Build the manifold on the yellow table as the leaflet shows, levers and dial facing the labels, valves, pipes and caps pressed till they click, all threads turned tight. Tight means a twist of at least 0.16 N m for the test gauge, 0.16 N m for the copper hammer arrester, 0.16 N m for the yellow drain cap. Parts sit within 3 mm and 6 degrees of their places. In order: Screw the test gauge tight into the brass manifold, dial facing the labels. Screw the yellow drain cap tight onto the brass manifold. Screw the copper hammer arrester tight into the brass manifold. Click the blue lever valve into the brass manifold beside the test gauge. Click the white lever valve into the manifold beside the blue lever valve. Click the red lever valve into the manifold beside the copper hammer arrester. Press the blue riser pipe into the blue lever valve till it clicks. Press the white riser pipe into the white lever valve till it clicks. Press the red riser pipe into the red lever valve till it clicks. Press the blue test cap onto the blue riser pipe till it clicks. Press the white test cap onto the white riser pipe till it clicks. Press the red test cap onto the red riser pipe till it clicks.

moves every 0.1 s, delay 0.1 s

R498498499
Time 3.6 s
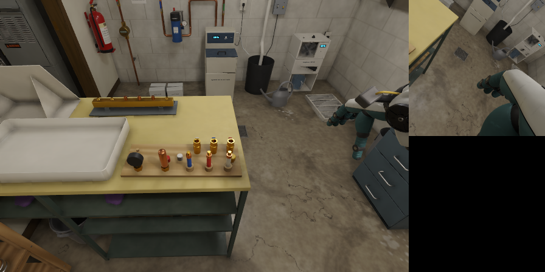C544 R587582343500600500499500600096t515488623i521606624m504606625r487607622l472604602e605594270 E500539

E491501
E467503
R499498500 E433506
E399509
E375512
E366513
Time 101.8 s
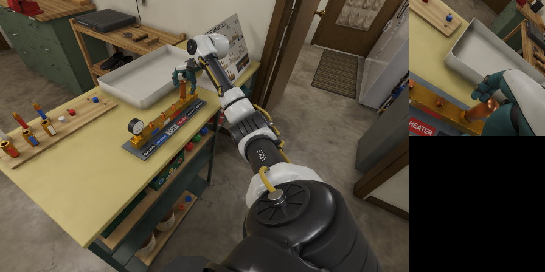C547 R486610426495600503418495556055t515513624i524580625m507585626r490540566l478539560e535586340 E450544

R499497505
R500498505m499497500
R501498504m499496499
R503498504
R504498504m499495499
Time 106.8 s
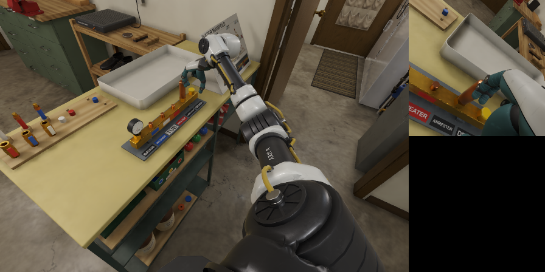C547 R495610427495600504418494557053t515513624i523582625m507581625r490540566l478539560e542584340 E450544

R474500486
R469500497
R473498512m500502500
R481497520t500505500i500495500m499495499
R492499520
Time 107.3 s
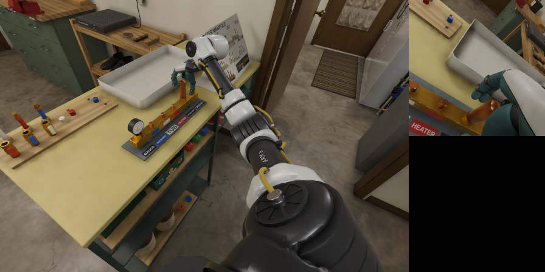C547 R484610425495600503418494557055t515513624i523581625m508585626r490540566l478539560e534587340 E450544

R500501516500500499500i500495500m499495500
R505502513500500499500t500504500i500495500m499495500
R503502510i500495500m499495500
R502500505t500503500i500495500m500495500
R500499500t500503500i500495500m500495500
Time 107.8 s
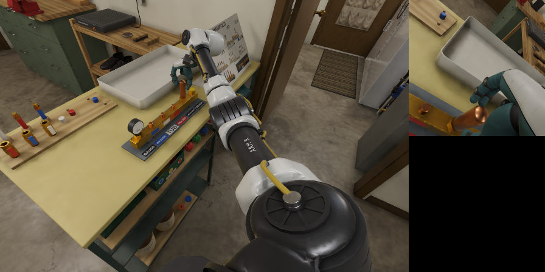C547 R483611434496600502418495556040t515520624i523572625m506576625r490540566l478539560e520577344 E450544

Rt500503500i500495500m500495500
Rt500504500i500495500m500495500
Rt500504500i500495500m500495500
Rt500504500i500495500m500495500
Rt500504500i500495500m500495500
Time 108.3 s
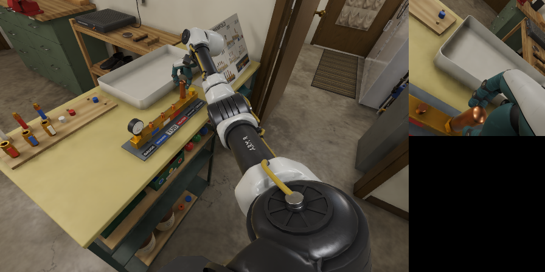C547 R483612435496600502418495556027t515524624i523565626m506568625r490540566l478539560e520576344 E450544

Rt500504500i500500499m500495500
Rt500501500i500501499m500497500
Rt501513496i499491497m500494497r500501499l501500499
Rt502523492i498485496m499489495r500500497l501500497
Rt502521493i498487497
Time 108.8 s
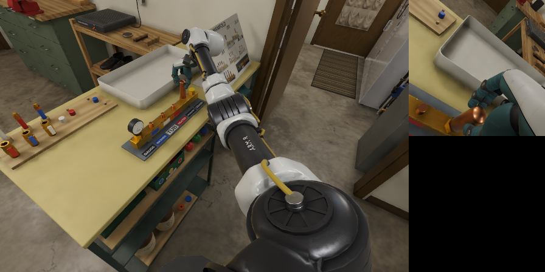C547 R483612435496600502418495556021t515528624i524563625m506564626r490540566l479539560e520576344 E450544

Rt502523492i498487496m500488495r500500497l501500497
Rt502524492r500500497l501500497
Rt503524491i498487495r500500497
R503497497t503525491m499487494r500500497l500500498
Rr500500497l500500498
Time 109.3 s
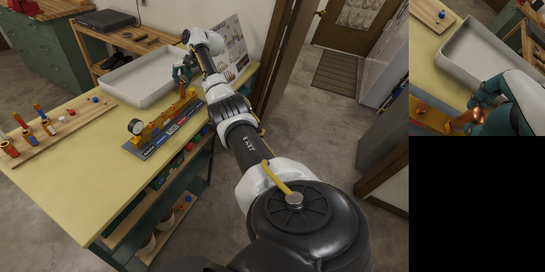C547 R483612435496600502418495556018t515529624i524561625m507564625r491540561l480539555e520576344 E450544

Rt502526490i497485495l500500498
Rt503529488i496483494m500485493r499501498l500501498
Rt504532486i496482493m500483492
Rl500501499
R502497498500503499500r500502499l500501499
R502497498500510499500
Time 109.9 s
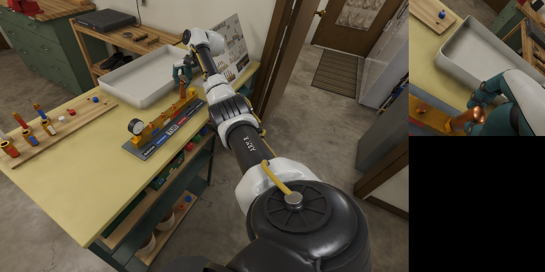C547 R483612435496600502418495557018t516530624i525561626m507564625r490541557l479540552e521577344 E450544

R502497498500515500500
R502497497500517500500
R502497498500518500500
R502497498500518500500
R502497498500518500500
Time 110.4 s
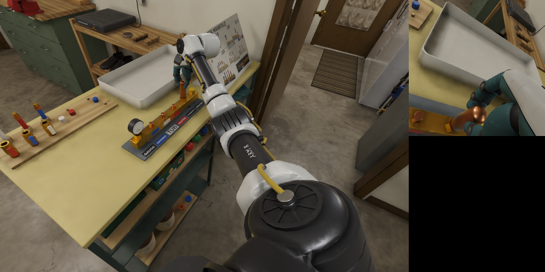C547 R483612435496600503435496576018t515530624i525561625m507564625r490542556l478541551e523584342 E450544

R502497498500518499500
R502497498500518499500
R502497498500518499500
R502497498500518499500
R502497498500518499500i496481492r500501499l500501500
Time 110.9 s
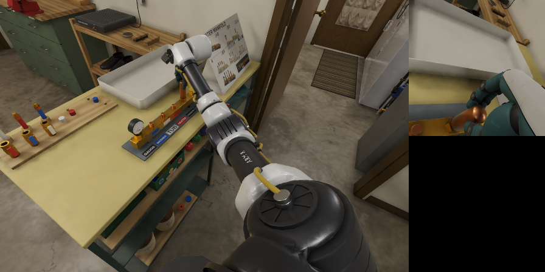C547 R483612435497600503461496592018t515530624i525561626m507564625r490542556l478541551e521588339 E450544

R502497498500518500500
R502497498500518500500
R502497498500518499500
R502497498500518499500
R502497497500518499500
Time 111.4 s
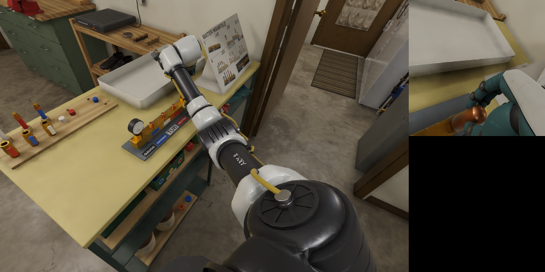C547 R483612435499600504490496599017t515530624i526561625m507564625r490543556l478542551e515590337 E450544

R502497497500518500500
R502497498500518500500
R502497498500518499500
R502497497500514499500
Rt505531487i495481492
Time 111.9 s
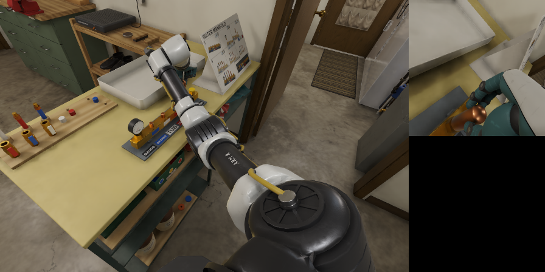C547 R483612435500600504520496598017t515530624i526561625m507564625r490543556l478542551e508588336 E450544

hold
hold
R499493486t502517495i497490497m499491497
R498490477t499500500i500499500m500500501
R504490479500495500500t499495500i499499499m500500499
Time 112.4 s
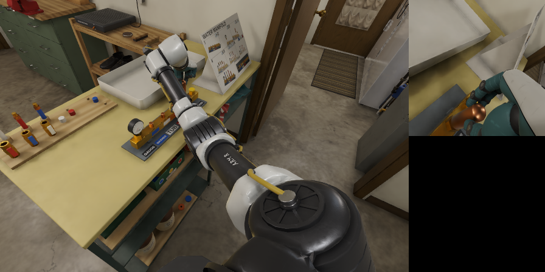C547 R483611433500600505524495597018t517535623i527567627m508570627r490543556l478542551e507589335 E450544

R512492485499489500500t498489501i498496498m500496497
R517494487499486500500t499487501i497499497m499498496r500499502l500499501
R518494486500486500500t500484501i494501497m499508497r500497503l501498505
R513497483500486500500t500488501i493495497m499510499r500498506l500499503
R505498483500486500500i493490498m499506500r500499504l501498504
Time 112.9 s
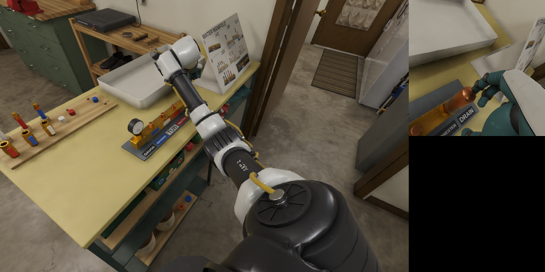C547 R489610427500600505505495600050t515518624i526587625m507578625r490541558l478540554e519595334 E450544

R499500488500490500500l501498503
Rr500500502l501499503
Ri501501501r500500502
Ri502502502r500500502l500500502
Ri502503502r500500502
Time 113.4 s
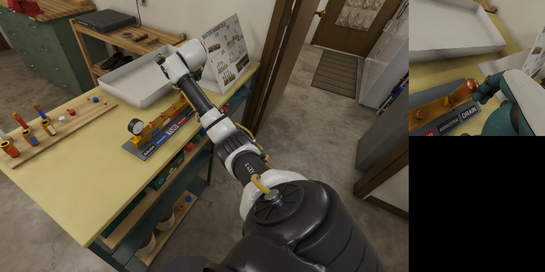C547 R489610425499600505494495600051t515514624i522577624m506581625r490540563l479539558e527598334 E450544

R499499498i502504501r500500502
R496499498499498500500i502504501r500500502
R494499497
R492499496500497500500i503504500
R490499496500497500500
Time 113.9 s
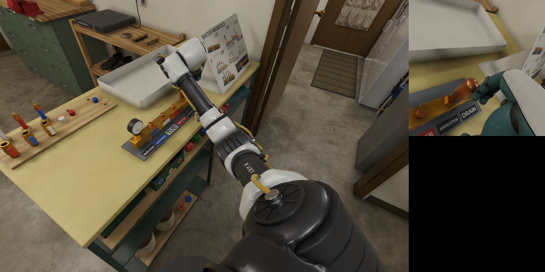C547 R488610424499600504493496600051t515514624i522579626m506581625r490540566l479539559e526597334 E450544

R490499496500496500500i504505500
R490500497i504507500
R492500498500497500500i503508500
R493499498500497500500
R492499497500494501500i501508500m501500501
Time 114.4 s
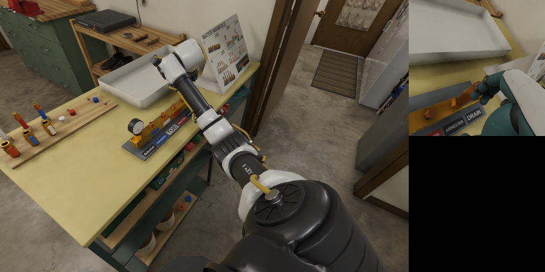C547 R485610423500600505489495599051t515514624i525578625m505580625r490540566l479539559e524598334 E450544

R491500498499491501500m502500501
R491500499499489500500i500505500
R499499499500501500500i499503500m504502501
Ri499501500
Ri498498500
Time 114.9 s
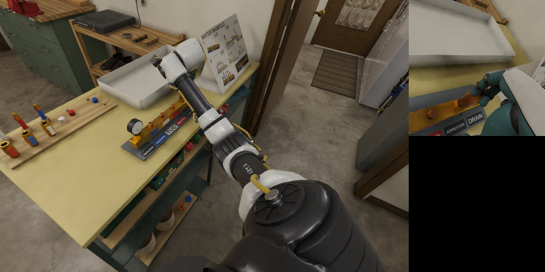C547 R484609423499600506485494599054t515513624i527585626m505579625r490540566l479539559e525598334 E450544

Ri497497500m503503500
Ri497497500m504504500
Ri497498500m504505500
hold
R498501496i499500500
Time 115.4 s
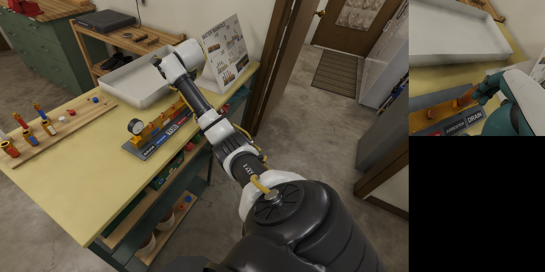C547 R485609423499600506485494599051t515513624i523580626m507578625r490540566l479539559e525598334 E450544

R497503493m502506501
R489503494i501500500
R480502498m501503501
R474502508m501502500
R478501518
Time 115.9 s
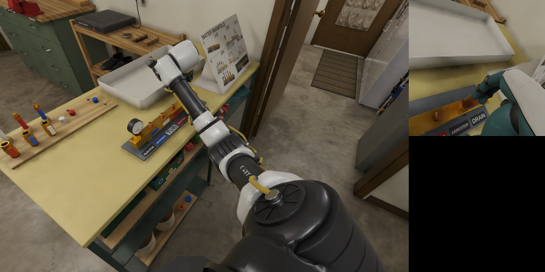C547 R480610422499600506485494599053t515513624i523580626m508581626r490540566l479539559e522599333 E450544

R491498525
R503495525t500504500i500497500m498497500
R508496517501496500500t500505500i500495500m498495500
R506496507501492500500i500495500m499495500
R504498501501489500500t500504500i500495500m500495500
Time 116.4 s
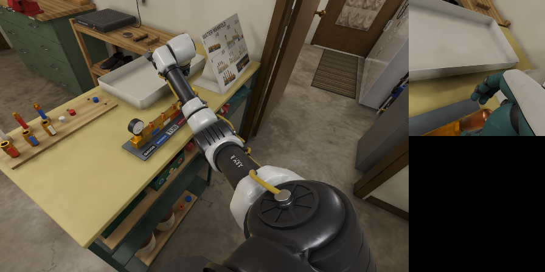C547 R478610432499600505481495598047t515517625i523577626m506580626r490540566l479539559e513591336 E450544

R503499500500488500500t500504500i500495500m500494500
R503499500500488500500i500495500m500494500
R502499500500489500500t499504500i500494500m500494500
R503499499500489500500t499504500i500494500m500494500
R503499499500488500500t500504500i500494500m500494500
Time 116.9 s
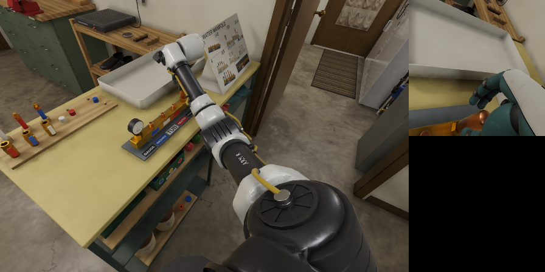C547 R479610433499600504462495592033t515522625i523569626m506571626r490540566l479539559e517590338 E450544

R503499500500488501500t500505500i500494500m500494500
R503499500500488501500t500505500i500494500m500494500
R503499500500489500500t500505500i500494500m500500499
R503499499501489500500t500505500i500494500
R503499500501489500500t500505500i500494500
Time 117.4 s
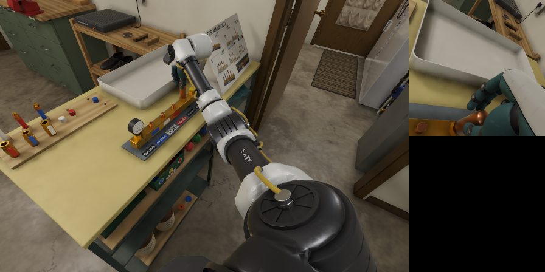C547 R480611434497600504443495582018t515529625i524559626m507566625r490540566l479539559e521587340 E450544

R504498500500488500500t500503500i500494500
R503498500500488500500t499502499i500495499
R503499500500488500500t500513496i499495498m499495499r500500499
R504499501500489500500t501526490i497489494m499489496r500500497l500501498
R504499501500489500500t502536483i496485492m499484493l501500497
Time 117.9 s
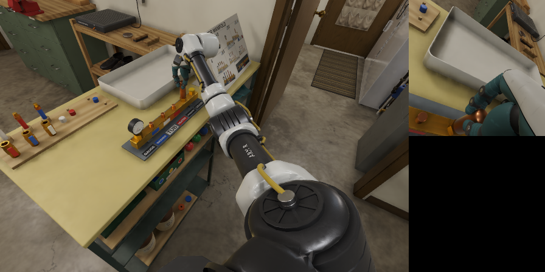C547 R482611434496600503427495569012t518532624i524553625m506566625r490540565l479539559e522583342 E450544

R505499502501489500500i496485492r500500497l501501497
R505499503501489500500t499533484i497485493m500485494r500500497l501501497
R508498503501493499500t497525487i499485493r500500497
Ri498484493r500500497l500500498
Rt495526487m499487495r500500497l500500498
